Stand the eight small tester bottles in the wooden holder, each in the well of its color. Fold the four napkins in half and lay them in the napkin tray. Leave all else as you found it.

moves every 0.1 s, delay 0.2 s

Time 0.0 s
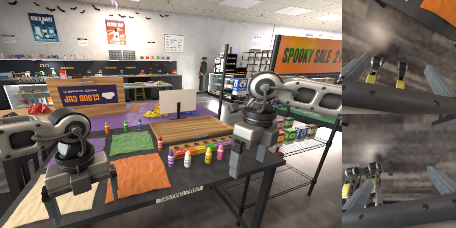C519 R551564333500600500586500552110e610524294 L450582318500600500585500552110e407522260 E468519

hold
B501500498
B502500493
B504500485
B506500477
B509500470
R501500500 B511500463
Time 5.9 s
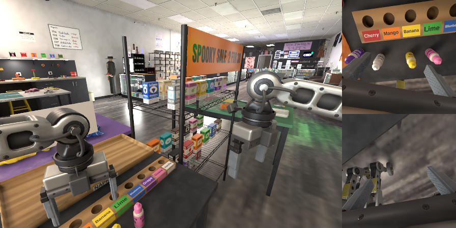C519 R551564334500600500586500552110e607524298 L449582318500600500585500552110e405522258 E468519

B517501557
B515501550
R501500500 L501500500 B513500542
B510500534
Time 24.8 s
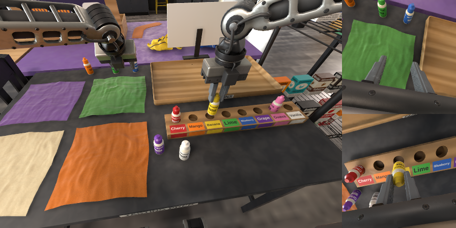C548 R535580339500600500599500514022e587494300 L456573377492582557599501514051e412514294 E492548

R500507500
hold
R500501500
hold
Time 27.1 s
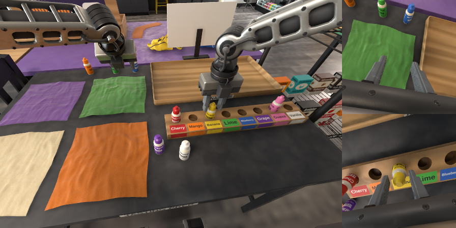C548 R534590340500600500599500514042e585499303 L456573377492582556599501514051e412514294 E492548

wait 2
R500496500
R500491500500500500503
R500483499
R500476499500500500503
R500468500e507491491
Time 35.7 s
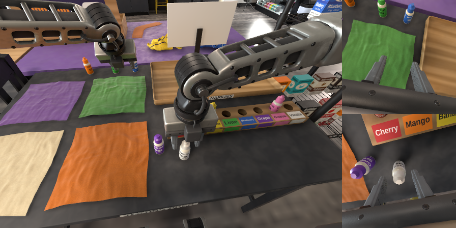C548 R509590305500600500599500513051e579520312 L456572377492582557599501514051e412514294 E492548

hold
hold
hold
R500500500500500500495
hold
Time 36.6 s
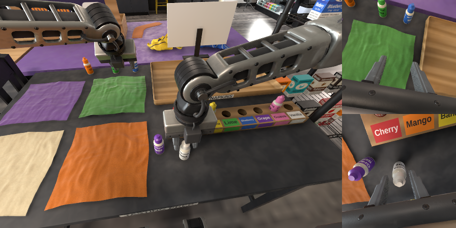C548 R509591305500600500599500513041e579520312 L456572377492582557599501514051e412514294 E492548

R500500500500500500495
hold
R500500500500500500495
hold
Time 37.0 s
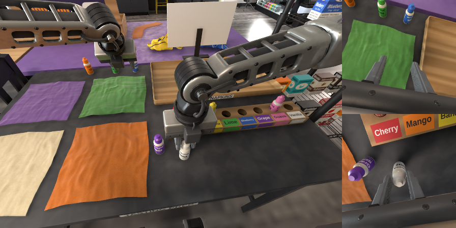C548 R509591305500600500599500513031e579520312 L456572377492582557599501514051e412514294 E492548

R500500500500500500495
hold
R500500500500500500495
hold
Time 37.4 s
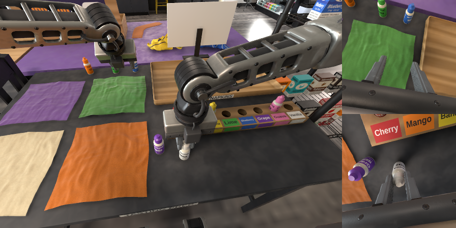C548 R509591305500600500599500513022e579520312 L456572377492582557599501514051e412514294 E492548

R500500500500500500495
R500500500500500500504
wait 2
R500496500
R500490500
R500482500
R501477500
R506473502
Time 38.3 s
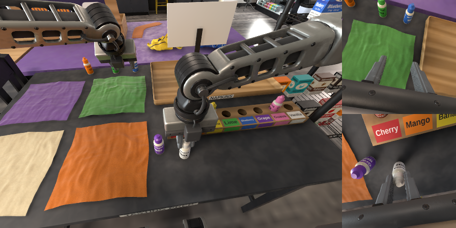C548 R509587305500600500599500513022e580518312 L456572377492582557599501514051e412514294 E492548

R513474504500501500500
R525483507500503499500
R536493510500504499500e536497481
R542499513499504500500
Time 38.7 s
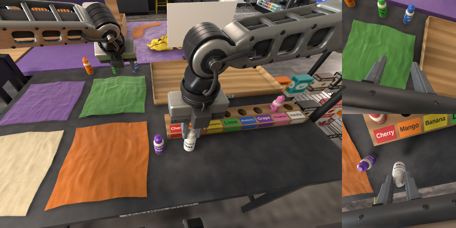C548 R515577306500600501599500511022e587514308 L456572377492582557599500514051e412514294 E492548

R543499513500505500500
R544500513500505500500
R544500513500504499500
R544501514500504499500
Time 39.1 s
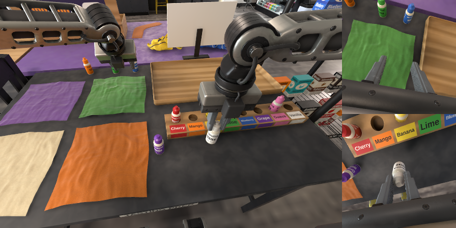C548 R533577312499600500600501504022e604517296 L456572377492582557599500514051e412514294 E492548

R543500514500505499500
R543500513500505500500
R543500513500504500500
R544500513500504500500
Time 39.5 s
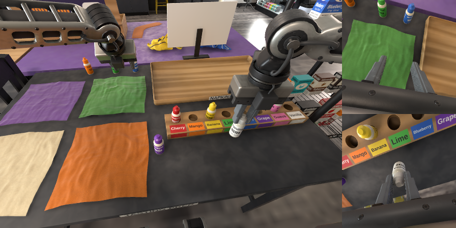C548 R552577317500600500600500498022e615521283 L456572377492582557599500514051e412514294 E492548

R544500513500505499500
R543500513500505499500
R543500513500505500500
R543500513501505500500
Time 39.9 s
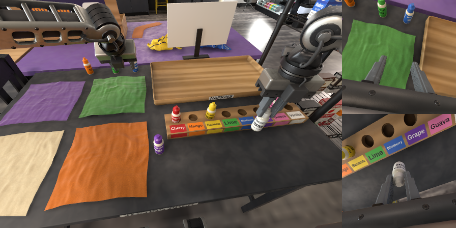C548 R570577323500600500600500491022e622525272 L456572377492582557599500514051e412514294 E492548

R544500513501504499500
R543499514500504499500
R543500514500505500500
R542500514500505500500
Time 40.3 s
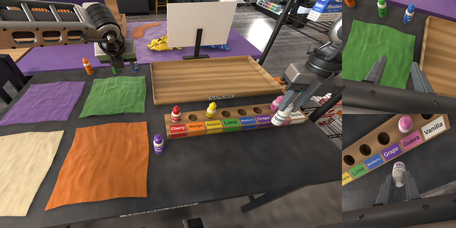C548 R589577328500600500599500485022e624527266 L456572377492582557599500514051e412514294 E492548

R540500516500504499500
R531500523500503499500e496494511 Le500500500
R522500529
R515499532
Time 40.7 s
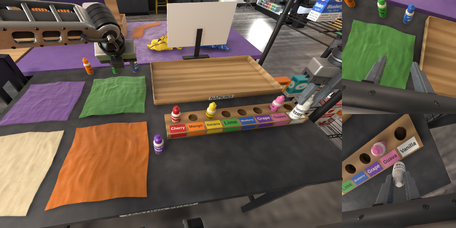C548 R605578335500600499598500479022e624527266 L456572377492582557599501514051e412514294 E492548

R511500530
R507502526
R505504519
R503508511
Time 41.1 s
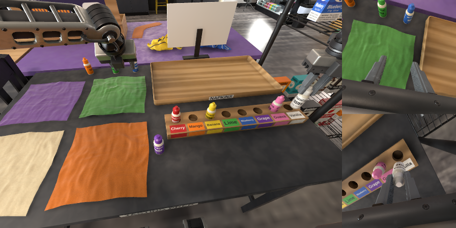C548 R611578348500600499598500478022e620524276 L456573377492582557599501514051e412514294 E492548

R501511505
R500510501
R500507500
hold
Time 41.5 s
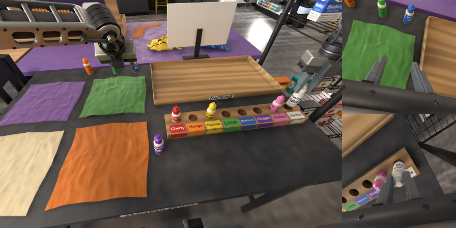C548 R611582351500600500598500479022e618525279 L456573377492582557599501514051e412514294 E492548

hold
hold
R500501499
R500502499
R500505499
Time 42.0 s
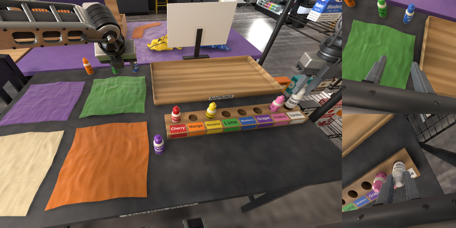C548 R611583351500600500598500479022e618525279 L456573377492582557599501514051e412514294 E492548

R500507500
R500508500
R500508500
R500508500
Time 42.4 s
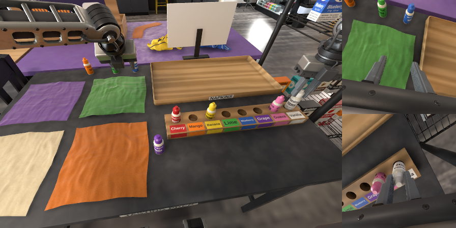C548 R611585350500600500598500478022e619526279 L456573377492582557599501514051e412514294 E492548

R500508500
R500507500
R500506500
R500504500
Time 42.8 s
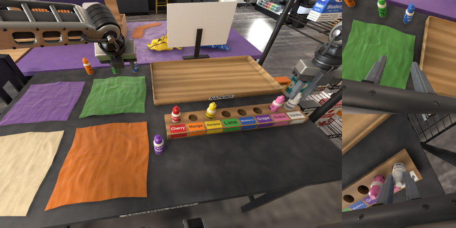C548 R611589350500600500598500478022e618526279 L456573377492582557599501514051e412514294 E492548

R500502500
hold
hold
R500502500500500500520
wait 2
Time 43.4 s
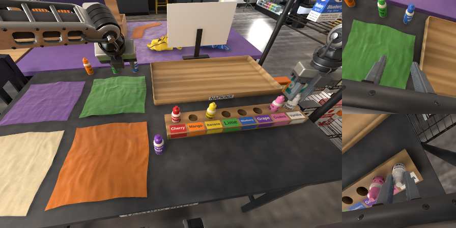C548 R612590350500600500598500479022e618527279 L456573377492582557599500514051e412514294 E492548

hold
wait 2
R500495500
R500489500
R500481500
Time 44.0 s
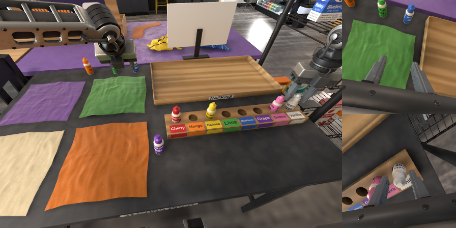C548 R611590350500600500598500479042e618527279 L456573377492582557599501514051e412514294 E492548

R499475500
R496470499
R490470497e500490498
R479478493500498500500e501492497
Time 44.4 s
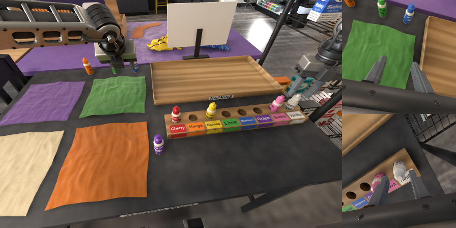C548 R611581350500600500598500479042e619525279 L456573377492582557599501514051e412514294 E492548

R468488489500497500500e502495495
R462496486500497500500
R458499485500496500503
R456500485499496501500
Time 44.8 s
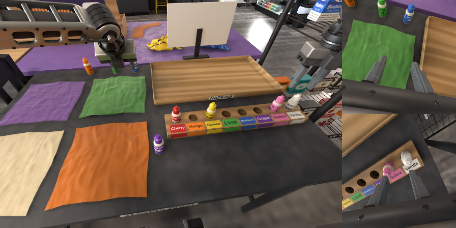C548 R601573347500600500598500481042e619522277 L456572377492582556599501514051e412514294 E492548

R456501485499496501500
R456501485500497500500
R455500485500497500500
R455500485500496501500
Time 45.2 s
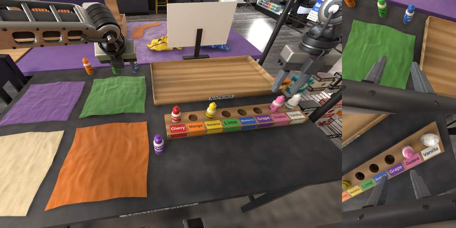C548 R583573341500600500599500487045e618522279 L456573377492582556599501514051e412514294 E492548

R456501485500496501500
R457501485500496500500e488492516
R456500485499496500500e486490518
R456500485500496501500
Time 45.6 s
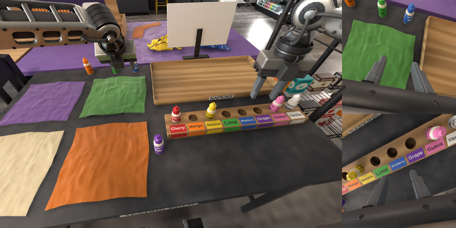C548 R563573334500600500600500492045e614520285 L456573377492582557599501514051e412514294 E492548

R456501485500497501503
R456501485500497500500
R456500485500496500500
R456500485500496500500e472491523
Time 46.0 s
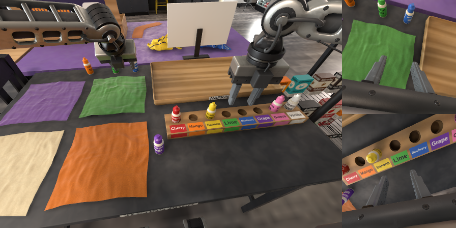C548 R545574328500600500600500497048e606517294 L456572377492582557599501514051e412514294 E492548

R457501485499496501500e470491522
R456500485500496501500
R456500485500497500500
R456501485500497500500
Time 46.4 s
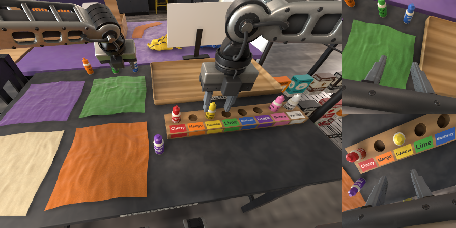C548 R526574322500600500600500503048e594514304 L456572377492582557599501514051e412514294 E492548

R456501485500496501503
R456500485500496501500
R457501485500496500500e458495512
R461504487500497500500e461496509
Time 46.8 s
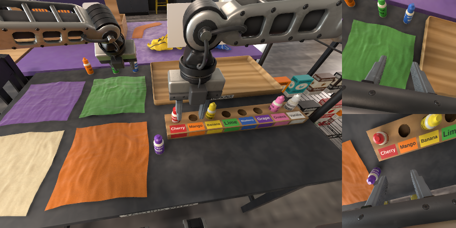C548 R507574315500600500600500508051e577512312 L456573377492582556599501514051e412514294 E492548

R468509489500497501500
R479516493
R489523496
R495525498500500500500
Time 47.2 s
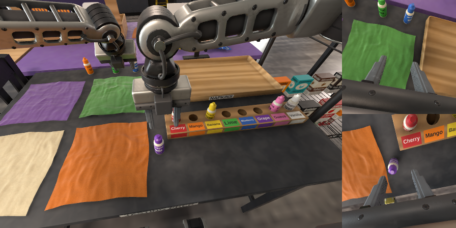C548 R492577310500600500599500513051e563513315 L456572377492582557599501514051e412514294 E492548

R499524499
R500520501
R501517500
R500512500
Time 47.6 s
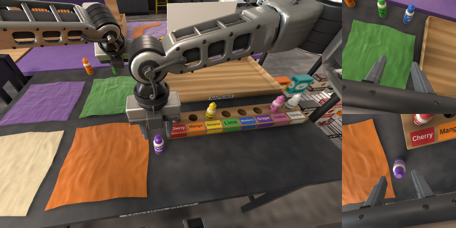C548 R490587309500600500599500513051e560518316 L456573377492582557599501514051e412514294 E492548

R500507500
R500503500
hold
hold
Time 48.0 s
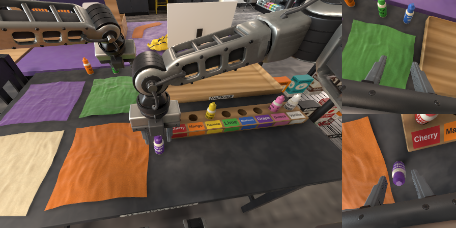C548 R490591310500600500599500513051e560520316 L456573377492582557599501514051e412514294 E492548

hold
R500500500500500500495
hold
R500500500500500500495
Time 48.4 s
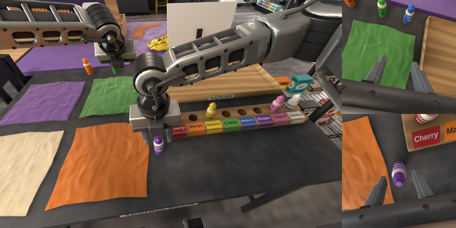C548 R490592309500600500599500513046e560520316 L456573377492582557599501514051e412514294 E492548

hold
R500500500500500500495
hold
R500500500500500500495
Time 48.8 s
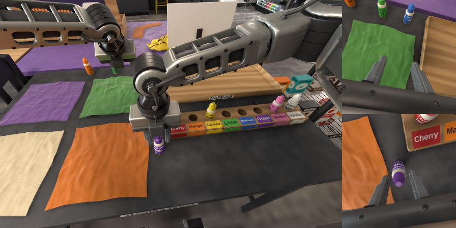C548 R490592309500600500599500513036e560520316 L456573377492582557599501514051e412514294 E492548

hold
R500500500500500500495
hold
R500500500500500500495
